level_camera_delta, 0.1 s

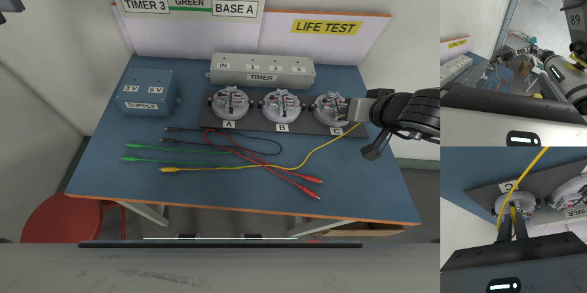R 330 385 325, 5 75 65, -100 0 8, 10. L -171 84 234, 100 7 -2, -1 -22 -98, 110. Base. Head 0 60. Camera 453, 0 87 50, 100 0 0

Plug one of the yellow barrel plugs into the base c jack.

R500510499498500500490 L500500500 B500500500 E499499
